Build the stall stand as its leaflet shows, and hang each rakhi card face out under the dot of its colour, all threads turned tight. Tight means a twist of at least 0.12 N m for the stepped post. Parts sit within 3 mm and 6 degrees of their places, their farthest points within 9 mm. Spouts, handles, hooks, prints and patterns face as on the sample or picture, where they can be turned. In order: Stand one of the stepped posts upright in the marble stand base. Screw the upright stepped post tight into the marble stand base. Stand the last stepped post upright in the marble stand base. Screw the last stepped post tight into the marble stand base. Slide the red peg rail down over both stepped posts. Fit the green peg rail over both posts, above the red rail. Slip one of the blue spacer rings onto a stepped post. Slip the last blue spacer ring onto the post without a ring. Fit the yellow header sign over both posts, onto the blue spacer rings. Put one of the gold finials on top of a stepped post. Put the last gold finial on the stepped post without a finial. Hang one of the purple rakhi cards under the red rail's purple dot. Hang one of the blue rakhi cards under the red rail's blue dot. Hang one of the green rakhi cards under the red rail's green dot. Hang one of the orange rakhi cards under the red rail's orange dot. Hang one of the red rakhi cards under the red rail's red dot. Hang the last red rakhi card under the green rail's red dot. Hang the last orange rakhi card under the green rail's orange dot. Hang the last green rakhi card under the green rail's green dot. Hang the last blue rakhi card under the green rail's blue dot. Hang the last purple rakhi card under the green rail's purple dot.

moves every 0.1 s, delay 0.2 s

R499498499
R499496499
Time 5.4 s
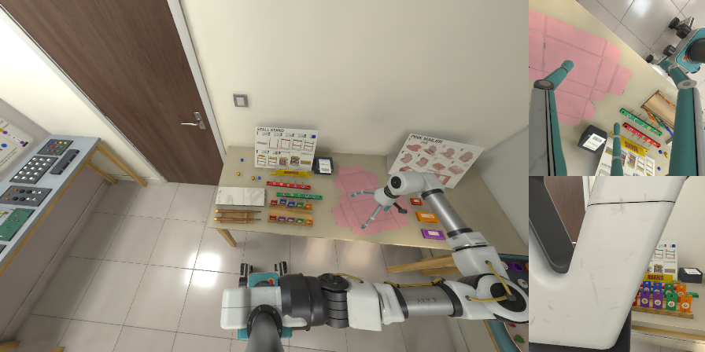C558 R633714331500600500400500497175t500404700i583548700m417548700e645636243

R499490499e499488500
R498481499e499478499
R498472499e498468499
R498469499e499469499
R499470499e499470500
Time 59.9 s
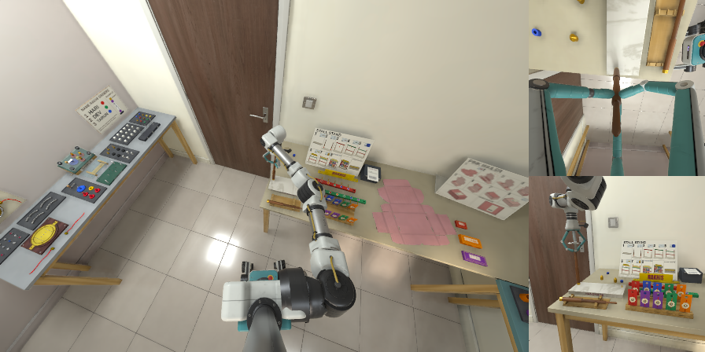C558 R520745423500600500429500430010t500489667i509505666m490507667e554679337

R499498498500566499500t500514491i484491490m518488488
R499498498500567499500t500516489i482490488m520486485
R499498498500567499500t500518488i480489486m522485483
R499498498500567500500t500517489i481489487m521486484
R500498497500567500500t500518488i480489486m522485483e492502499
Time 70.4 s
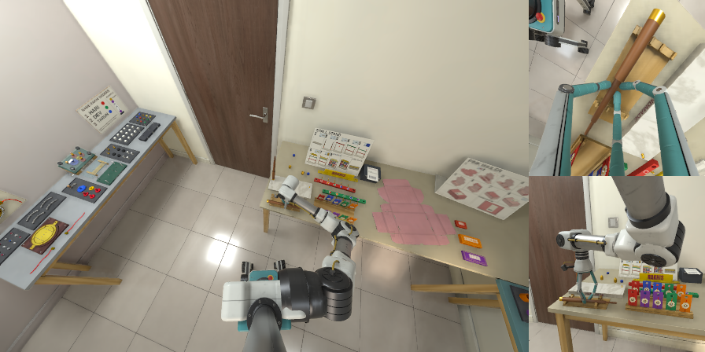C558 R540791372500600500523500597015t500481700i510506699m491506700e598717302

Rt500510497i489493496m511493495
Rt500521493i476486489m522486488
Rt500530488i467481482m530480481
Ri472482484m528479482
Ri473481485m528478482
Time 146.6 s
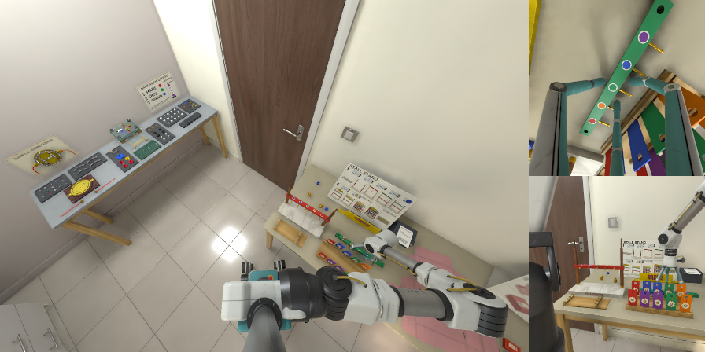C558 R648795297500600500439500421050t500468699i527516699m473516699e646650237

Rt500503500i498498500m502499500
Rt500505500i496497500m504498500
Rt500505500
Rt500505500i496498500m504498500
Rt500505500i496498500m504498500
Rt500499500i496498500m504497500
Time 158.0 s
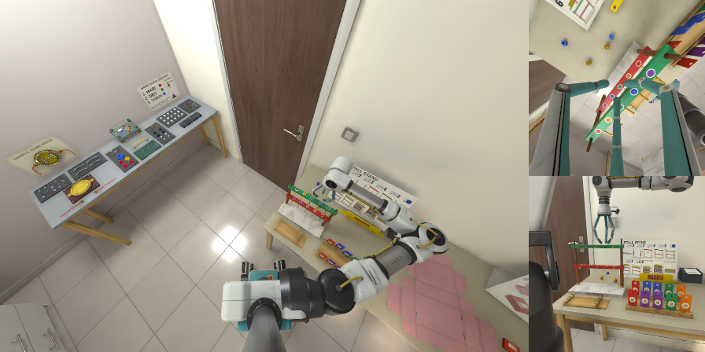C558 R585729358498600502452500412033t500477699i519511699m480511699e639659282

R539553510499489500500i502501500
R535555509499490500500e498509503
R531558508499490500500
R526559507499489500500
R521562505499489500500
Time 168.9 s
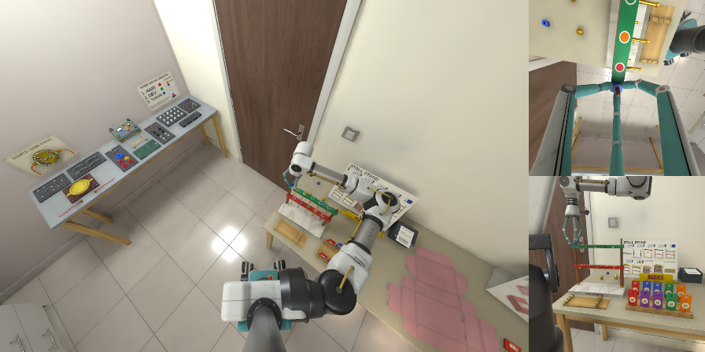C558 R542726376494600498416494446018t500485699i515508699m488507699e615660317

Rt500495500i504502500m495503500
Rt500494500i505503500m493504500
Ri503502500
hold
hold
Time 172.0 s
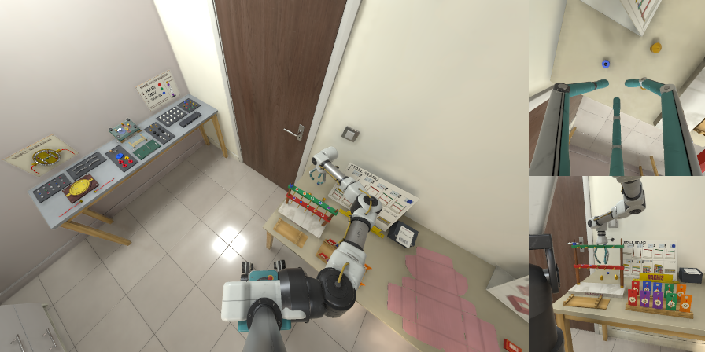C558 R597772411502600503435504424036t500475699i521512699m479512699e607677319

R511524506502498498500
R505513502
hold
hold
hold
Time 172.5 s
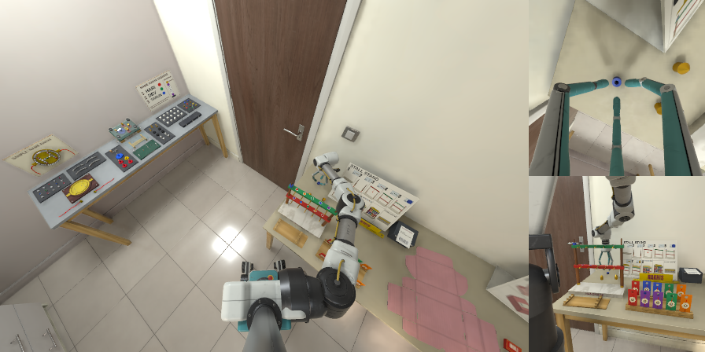C558 R605787416504600505438507421036t500475699i521512699m479512699e596685324

hold
hold
R499498497
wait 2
R498497497
hold
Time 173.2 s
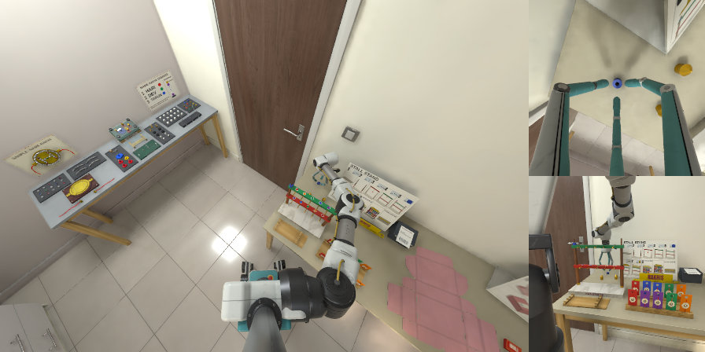C558 R606787416504600506438507422036t500475699i521512699m479512699e596685324

hold
hold
R499503497
R500509497
R500514498
R500515499
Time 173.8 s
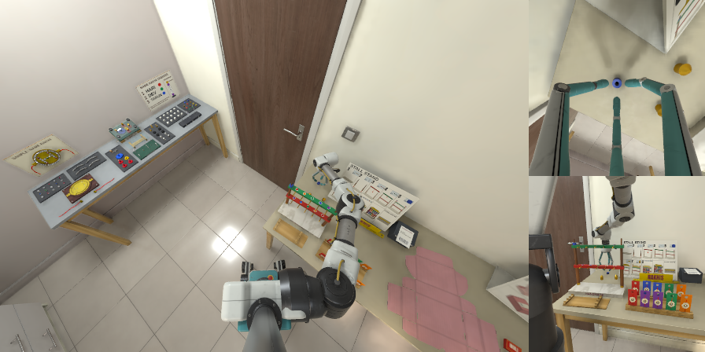C558 R605787416504600506438507422036t500475699i521512699m479512699e596685324

R499513499
R499511498500500500500
R499506497
hold
hold
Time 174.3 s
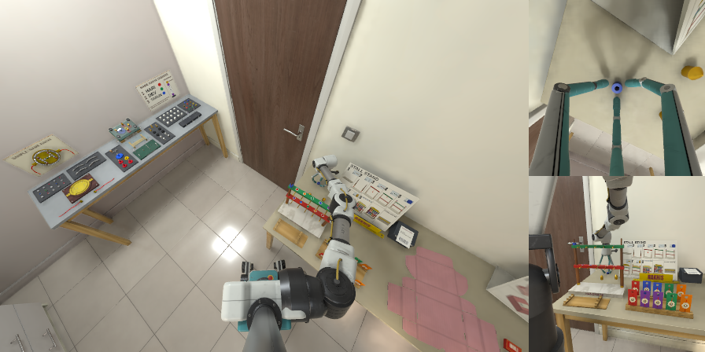C558 R606793417504600505438507421036t500475699i521512699m479512699e589689326

Rt500502500i498499500m502499500
Rt500504500i496498500m504498500
Rm504498500
Rt500504500i496498500m504498500
Rt500504500i497498500m504498500
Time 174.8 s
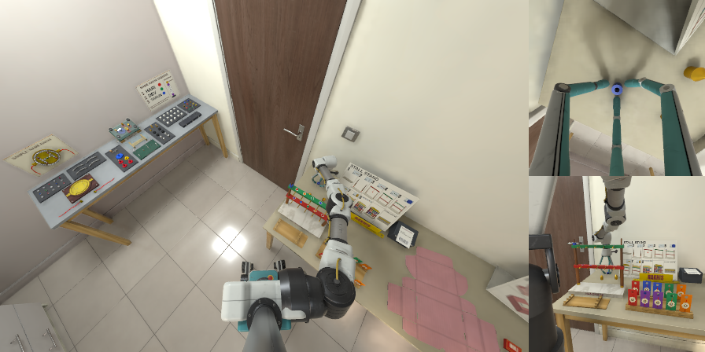C558 R606795417504600505438507421033t500477699i519511699m481511699e586689327

Ri497498500m504498500
Rt500504500i497498500m504498500
Rt500504500i497498500m504498500
Ri496498500m504498500
Rt500501500i497498499m504498499
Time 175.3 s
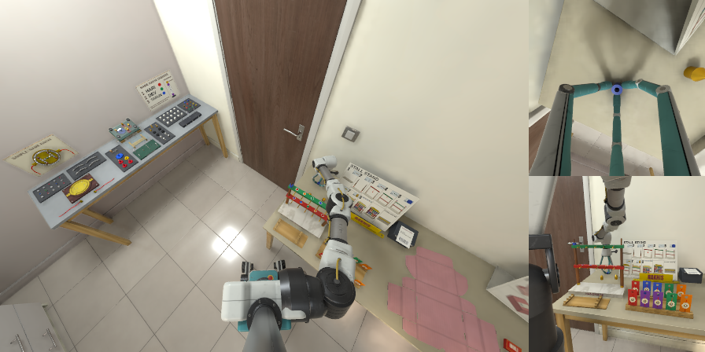C558 R606795417504600505438507421020t500483699i515509699m487508699e586689327

Rt500506498i490494496m510494496
Rt500512495i484491493m516490492
Rt500513495i483491493m517490492
Rm517491493
Rt500509497i486491494m514494495
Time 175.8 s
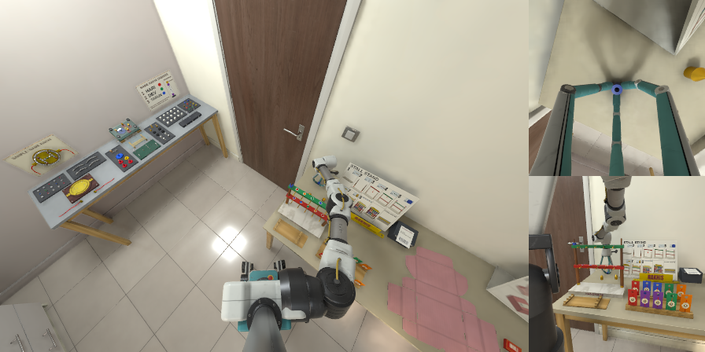C558 R606795417504600505438507421016t500485698i513508699m488506699e586689327

Rt500506498i489492496m511496496
hold
Rt500507498i489493496
hold
hold
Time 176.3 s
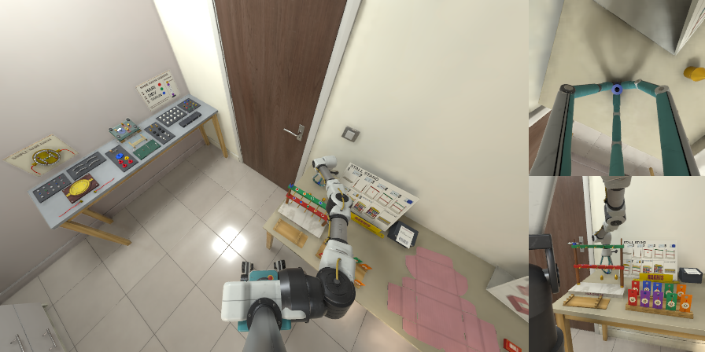C558 R606795417504600505438507421016t500485698i513507699m489506699e586689327

R498489496
R498479494500499500500e524487494
R498468488500496500500
R498462480500493500500
R497456471500490500500
R496450463500486500500
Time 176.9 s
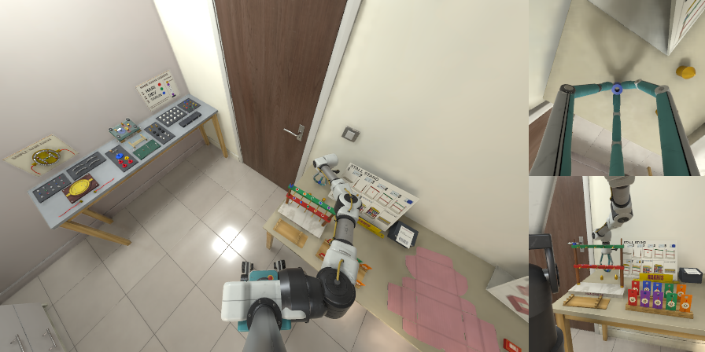C558 R606788415504600505440507420016t500485698i513508699m489506699e595686324

R495445457500484501500t500508498i487493495m512496496
R494445452500482501500t500509497i485492494m514495495
R494445450499482501500t500511497i484491493m516494494
R494447450499482500500i483490493m517493494e539473458
R494447450499482500500e534474459
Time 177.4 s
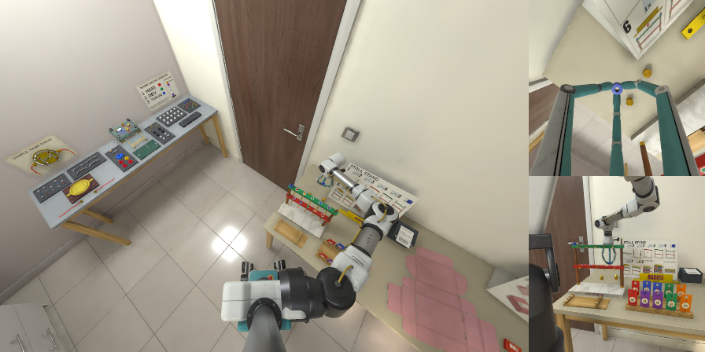C558 R605768400503600507458508410016t500485698i513508699m489506699e620675309

R494448449499482501500e530475460
R494449448499482501500
R494450448499482501500
R494451447499482500500
R494451447499482500500
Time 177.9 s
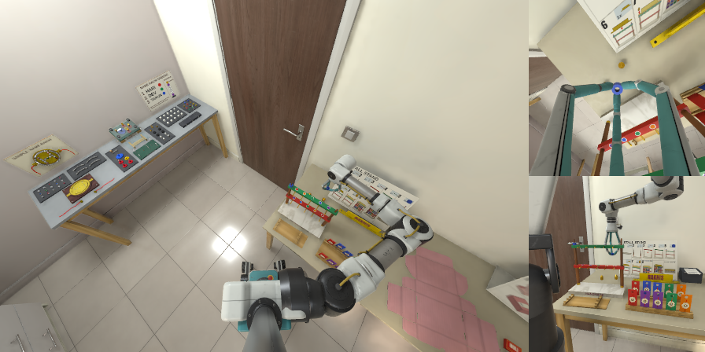C558 R602747379501600507482508402016t500486698i513508699m489506699e635664291

R494452446499482500500
R495452446499482500500
R495453445499482500500
R494454445499482500500
R494459447499484500500
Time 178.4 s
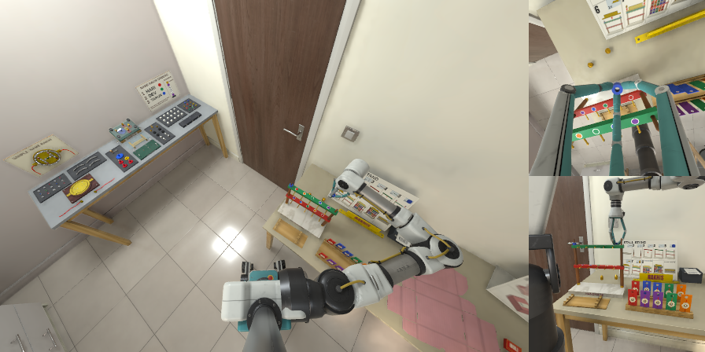C558 R600727358500600508508508401016t500486698i513508699m489506699e643657273

R495466451499486500500
R496477459499489500500
R497489470
R497497482499496501500
R498500491
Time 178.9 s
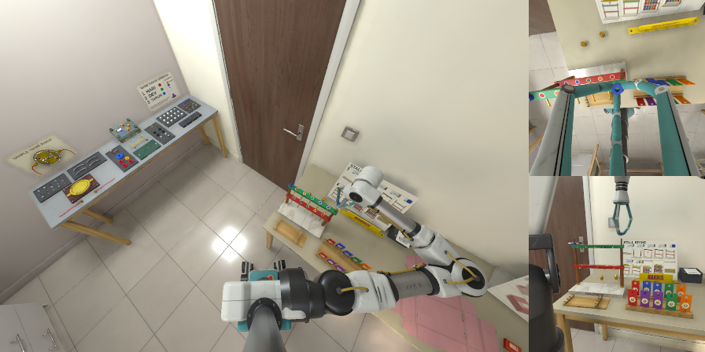C558 R599713338498600507529508404016t500486698i513508699m489506699e646653256

hold
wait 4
R499499500
hold
hold
hold
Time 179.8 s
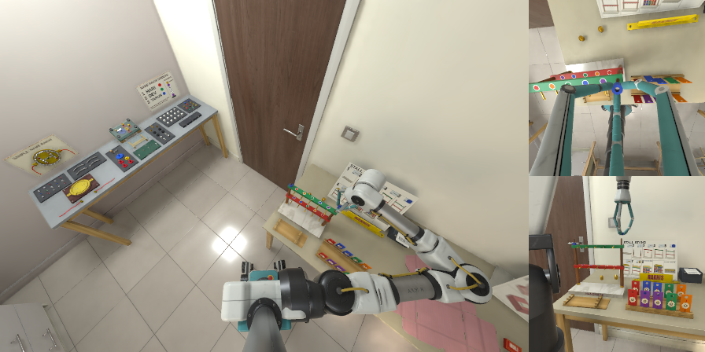C558 R599713335497600506531507405016t500486698i513508699m489506699e646653253

R498499499
R498500499500500499500i482490493m517494494
R497503500499500498500
R497505500
R496506500498500498500
R497506499
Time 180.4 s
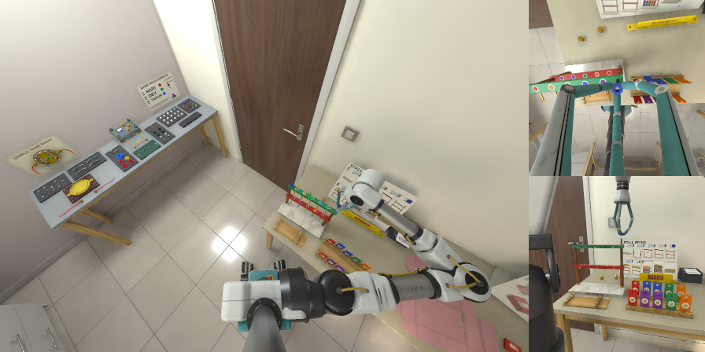C558 R598714336498600506531506405016t500486698i513508699m489507699e646653253

R497506499499500498500
R498505499
R498505499
R498505499
R498506498
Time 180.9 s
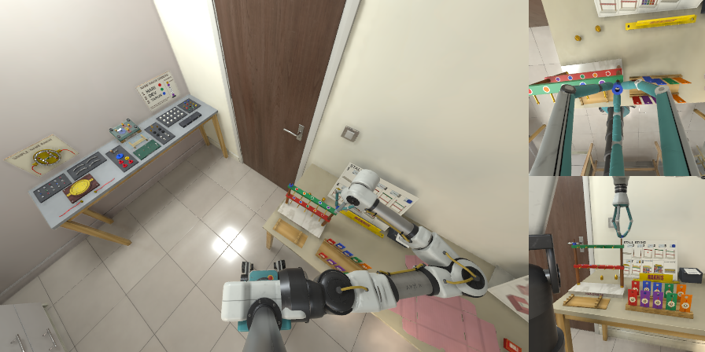C558 R598717336501600504531504405016t500486698i513508699m489507699e646653256

R499506498
R499506499
R499506499
R499506499
R499506499
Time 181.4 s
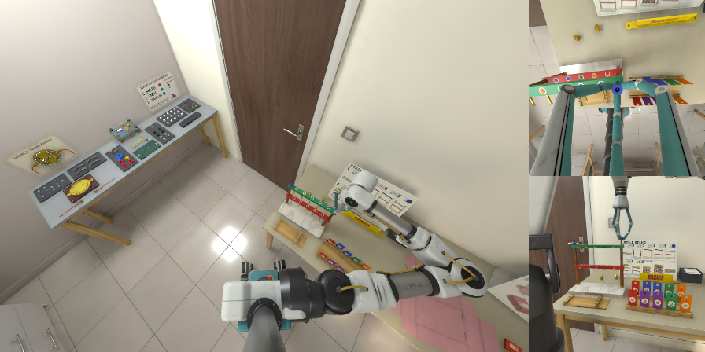C558 R598720336501600504531504405016t500486698i513508699m489507699e646654256

R499506499
R499506499
R499506499
R498506499
R498506499
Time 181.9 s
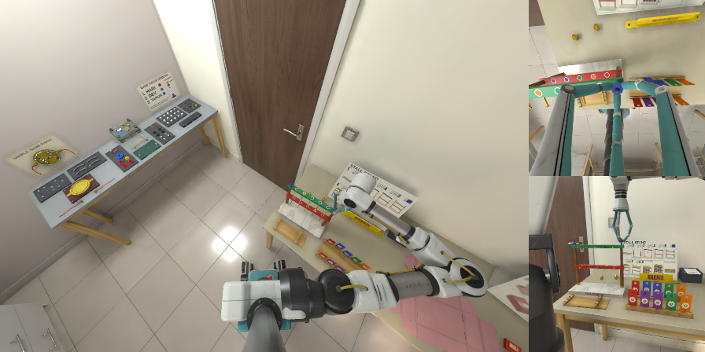C558 R598723336501600504531504405016t500486698i513508699m489507699e646654255

R498507499
R499507499
R499505499
R499503499
hold
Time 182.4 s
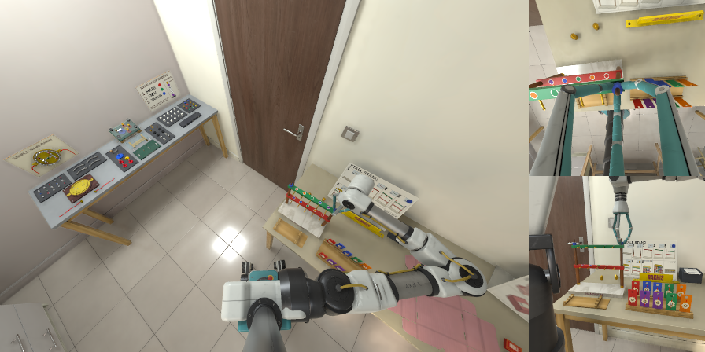C558 R598726336501600504531504405016t500486698i513508699m489507699e646654255

hold
Rt500507498i485492494m514495495
Rt500503499i494497498m505498498
Rt500499500i501500500m499500500
Rt500499500i501500500m499501500
Rt500498500i501501500m499501500
Rt500498500i501501500m498501500
Rt500495500i504503500m495503500
Rt500494500i506504500m494504500
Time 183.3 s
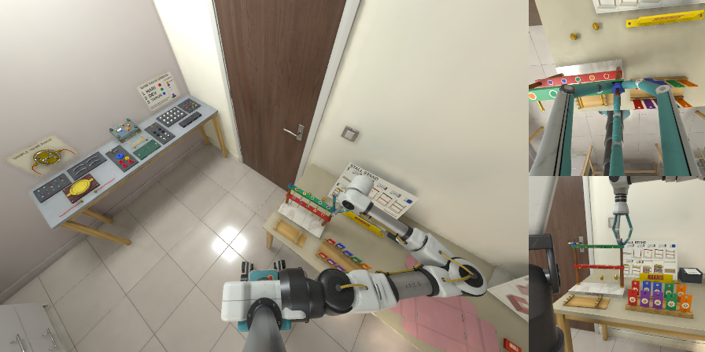C558 R598727336501600504531504405020t500484699i515509699m487508699e646654255

Ri507504500m495503500
Rt500497501i503501500m497501500
Ri500499500
hold
hold
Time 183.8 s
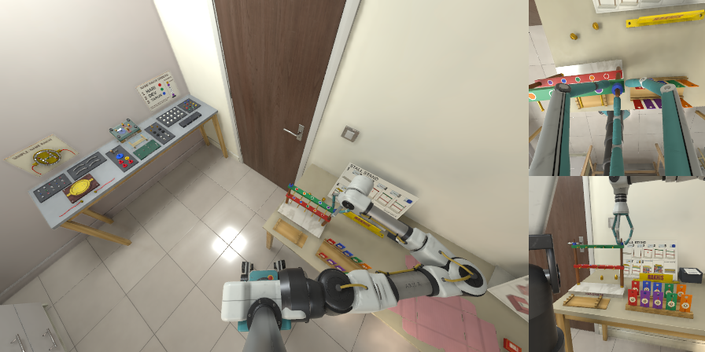C558 R598727336501600504531504405034t500476699i521512699m480511699e646654255

hold
R499490499
R499481499
R499471499
R500468499500501500500
R506474499500502500500
R515485500499504500500t500503500i498499500m502499500
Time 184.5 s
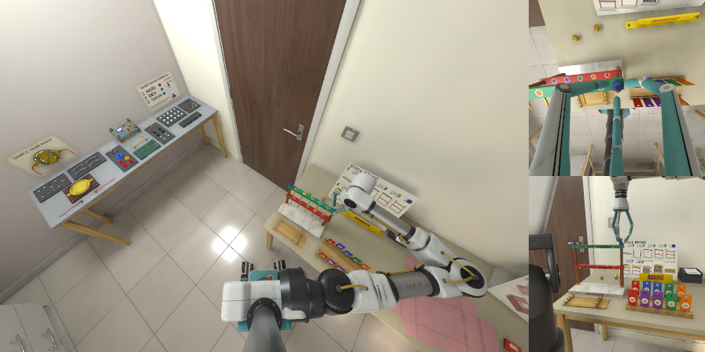C558 R598721336501600504531504405034t500476700i521511699m480511699e646654255

R527501500499508500500t500503499i497499499m503498499
R538514501499513500500t500508498i491495498m509495498
R546526502499517500500t500501500i499500500m501500500
R550534503500519500500t500504499i495497499m505497499
R551539503500521500500t500497502i503502502m496502502e501503484
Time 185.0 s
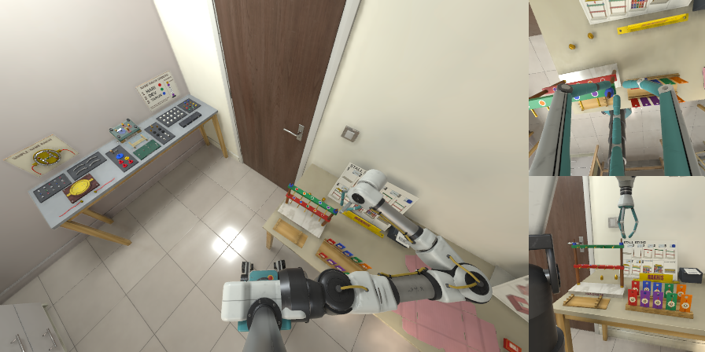C558 R608719336501600503521503402022t500482698i515509698m486508698e647653252

R551541503500521500500t500498501
R551543502500521500500
R550543502499521500500
R549544502500521499500
R548545502500521499500
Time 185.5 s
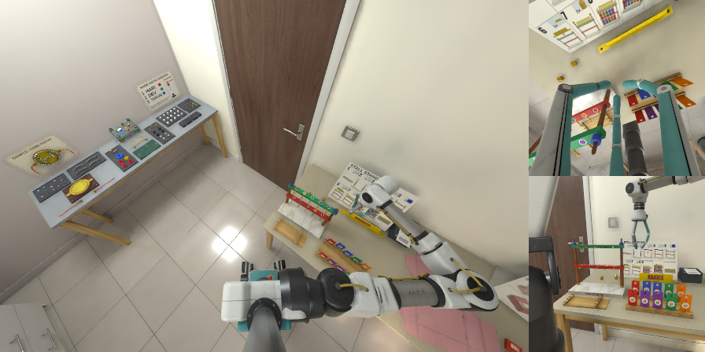C558 R629735338500600502491502400027t500480700i517510700m483510700e647653247

R547546502500521500500
R546547502500521500500
R545548502500521500500
R543548502500520500500
R537545502500518500500
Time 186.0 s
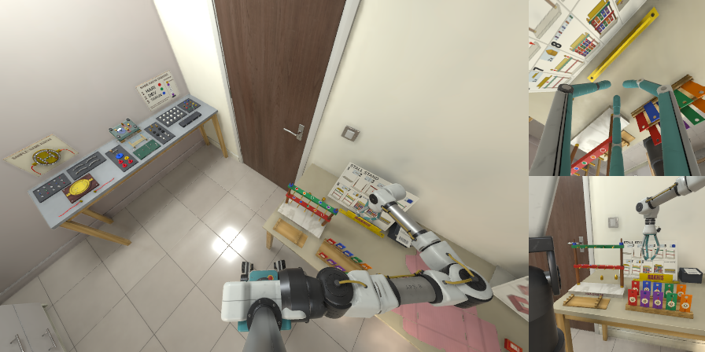C558 R649755339500600500462500408028t500480700i517510700m483510700e646655250

R530540501500516499500e498510524
R520532500500511499500e498508520
R512523500501507499500e498506516
R505513500e499504510
hold
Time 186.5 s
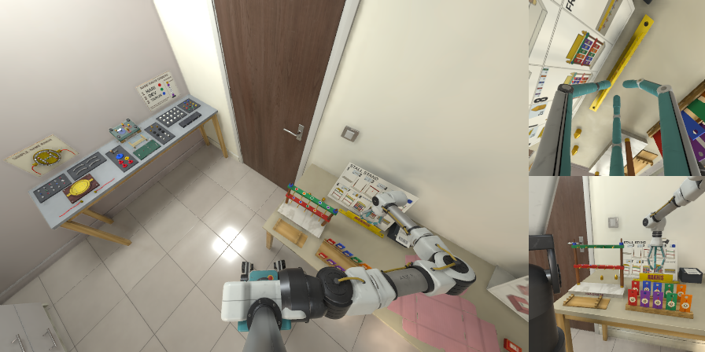C558 R663774340500600499441499419028t500480700i517510700m483510700e645660259

hold
hold
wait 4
R498498498
hold
hold
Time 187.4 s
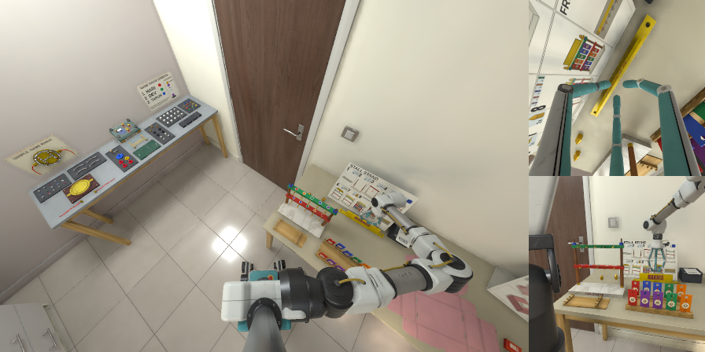C558 R664776340500600500440500420028t500480700i517510700m483510700e645660259

hold
R500504498
R500510498
R500516498499501500500
R499517499
R498516499
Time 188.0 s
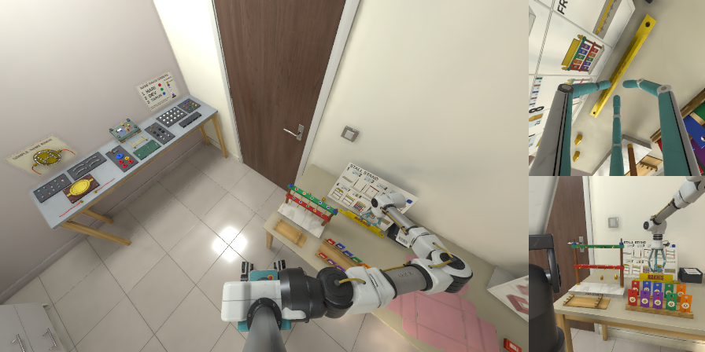C558 R664778340500600500440500420028t500480700i517510700m483510700e645660260

R499514499
R499509498
hold
hold
Rt500503500i497498500m503498500
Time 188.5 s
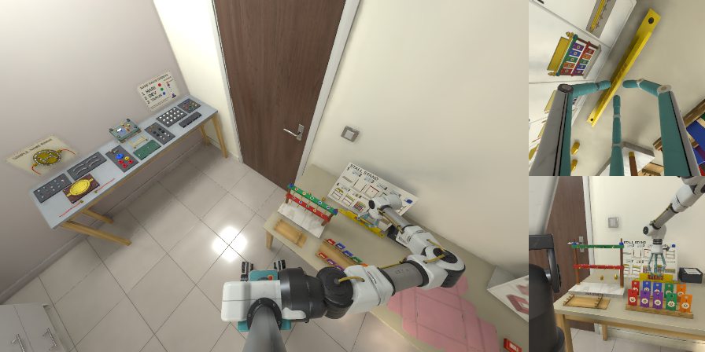C558 R664784340500600499440499420028t500480700i517510700m483510700e644663263

Rt500506500i495497500m505497500
hold
Rt500506500i495497500m505497500
Rt500506500i495497500m505497500
Rt500506500i495497500m505497500
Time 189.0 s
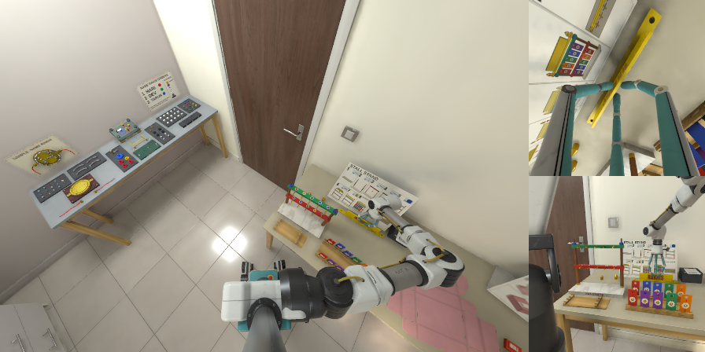C558 R664785340500600499440499420017t500485700i513507700m487507700e644663263

Rt500502500i495497500m505497500
Rt500500499i499499499m506497499
Rm506496499
Rt500506498i495497498m504497498
Rt500514496i486491495m512492494
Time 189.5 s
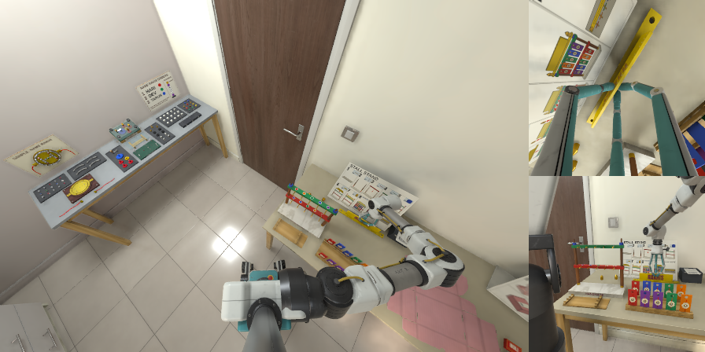C558 R664785340500600499440499420007t500488700i507505700m494505700e644663263

Rt500521493i477487490m520487489
Rt500521491i477485488m523485487
Rt500520492
Ri479485489
Rm521485489
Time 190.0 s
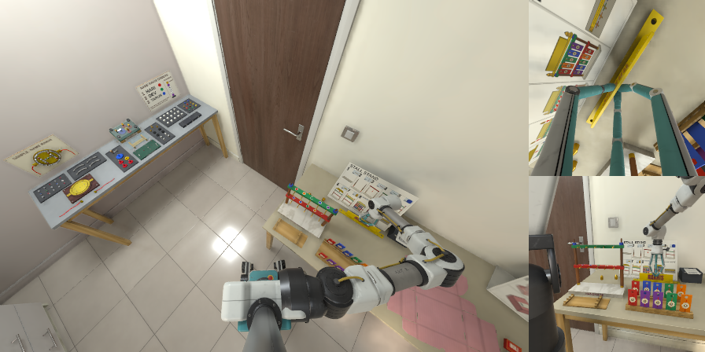C558 R664785340500600499440499420001t500491699i504504699m496504699e644663263

hold
hold
R498489499
R496479499
R487465501
R477455502
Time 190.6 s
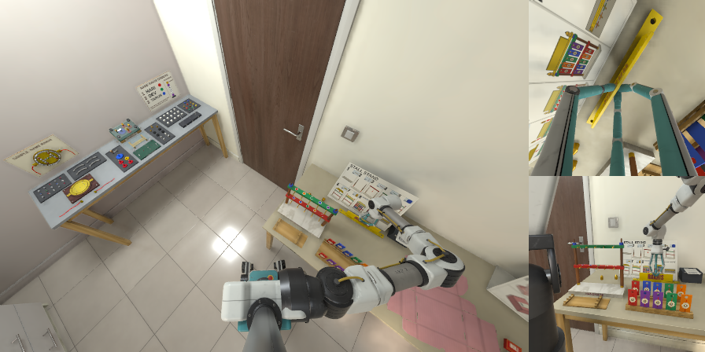C558 R664784340500600499440499420001t500491699i504504699m496504699e644663263

R466448504500499500500
R458445505
R453444506
R451444507500499500500
R450445507
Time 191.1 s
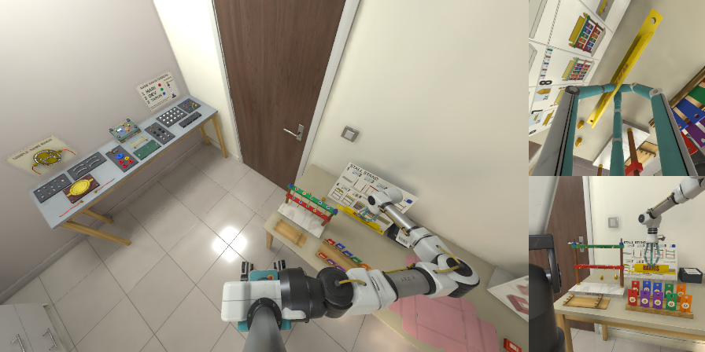C558 R651763342500600500440500420001t500491699i504504699m496504699e646657255

R449446507
R448447507
R447448507
R446449507
R446449507500499501500
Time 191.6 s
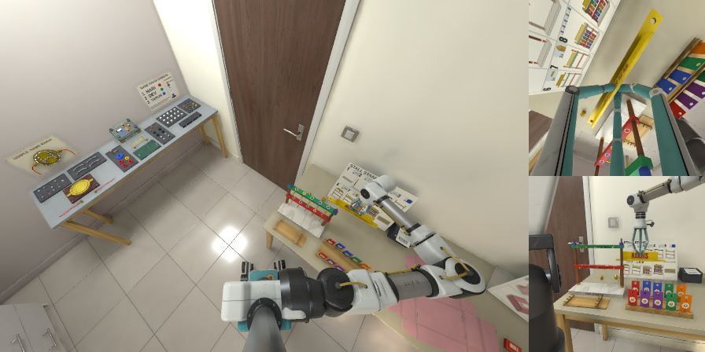C558 R632743345500600500441500419001t500491699i504504699m496504699e646656255

R445450507
R445450507
R444452508
R443453508
R441454508499499500500
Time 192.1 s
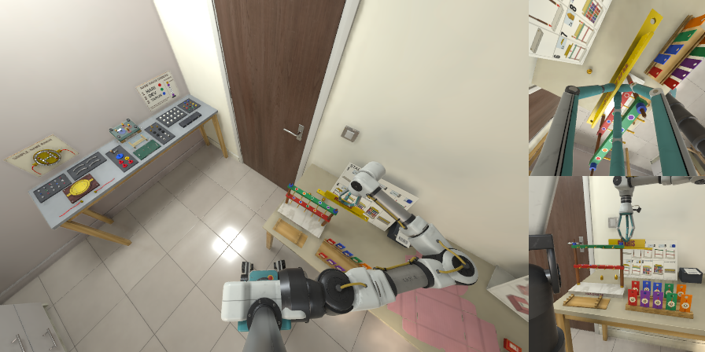C558 R610723348500600500441500419001t500491699i504504699m496504699e645655262

R441456508
R439459508
R439463508500499500500t499519493i479484488m520484489
R442474507
R449486506
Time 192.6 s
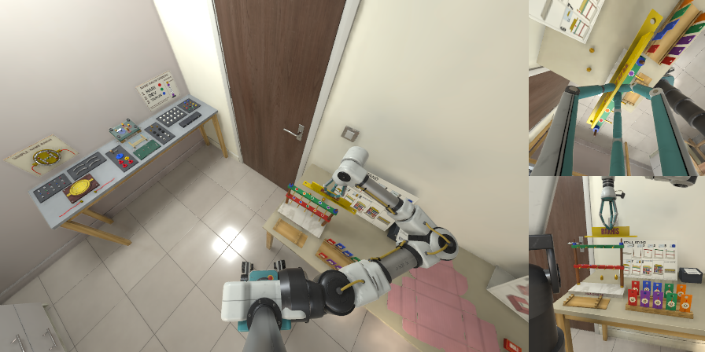C558 R586705352500600500442500419001t500491699i504504699m496504699e640654279

R464500504
R479509502
R490510500
hold
Re505482491
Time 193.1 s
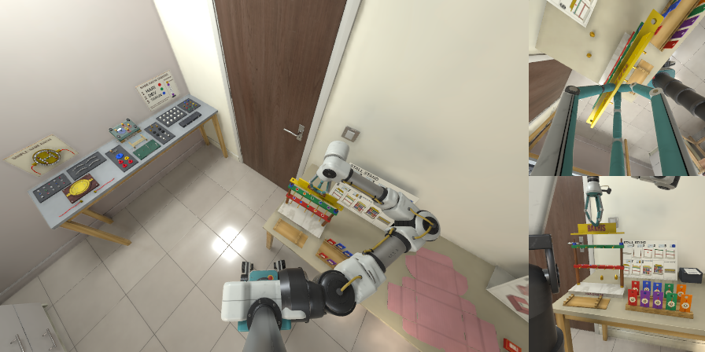C558 R570702354500600500443500418001t500491699i504504698m496504699e634653294

Rt499520492e505481491
hold
hold
R499499498
hold
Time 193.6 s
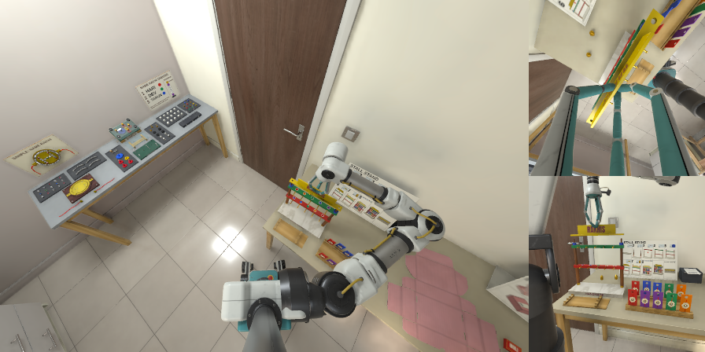C558 R570703355500600500443500418001t500491699i504504698m496504699e634650293

hold
R498503499
R498506498501499500500
R498509498
R499508499501499499500t499520492
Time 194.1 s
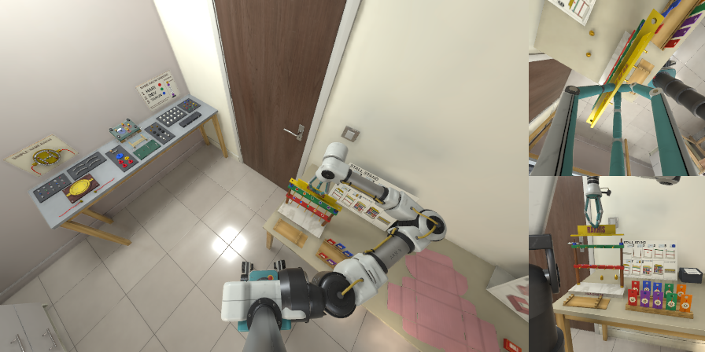C558 R570704355500600500443500418001t500491699i504504698m496504699e634649293

R499506499t499520492m520485489
R499505499t499520492i480484489
R499506499t499520492
R499506498t499520492
R499505498t499520492
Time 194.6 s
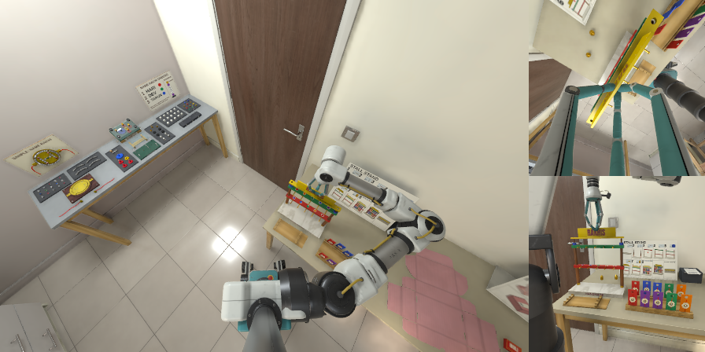C558 R570708354501600501443501418001t500491699i504504699m496504699e634650292

Rt499520492
Rt499520492
Rt499520492
Rt498520492
Rt498520492
R498500499t498520492
R498505499t498520492
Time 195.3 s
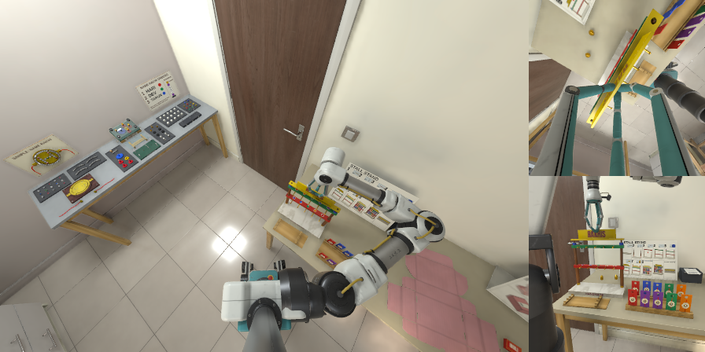C558 R570710354501600501443501418001t500491699i504504699m496504699e635651292

R498508499500501500500t498520492
R499509499t498520492i481485489
R499507499t498520492
Rt498520492
Rt498520492
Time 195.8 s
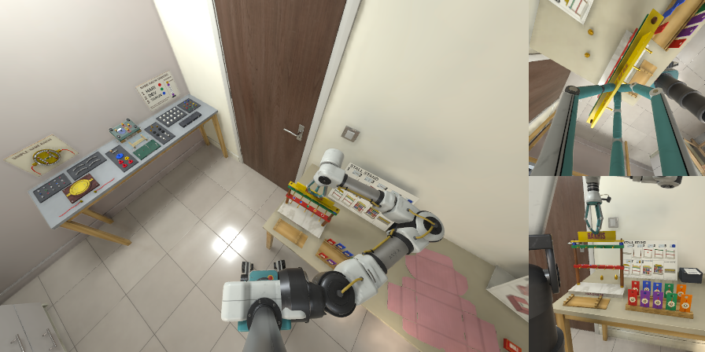C558 R570713354501600500443501418001t500491699i504504698m496504699e635652292

Rt498520492
Rt498520492
Rt498520492
Rt499515494i486488492m515489492
Rt500505498i495496498m505496498
Rt500499500i501500500m499500500
Rt500499500i501501500m499501500
Rt500499500i501501500m498501500
Rt500498500i502501500m498501500
Rt500495500i506503500m494503500
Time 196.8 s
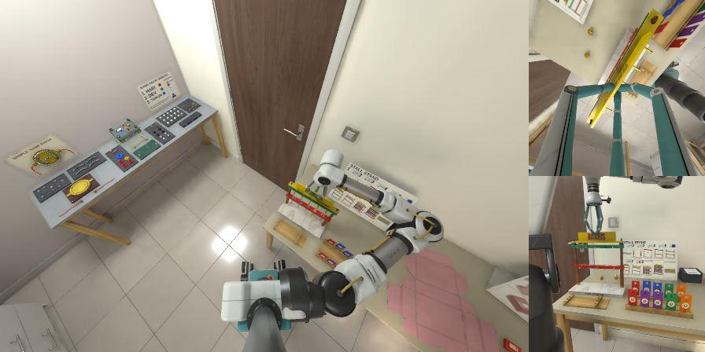C558 R570713355501600501443501418006t500488699i506506699m494506699e635653292

Rt500494500i508503500m492503500
Rt500497500m494502500
hold
Rt500501500i501500501
hold
hold
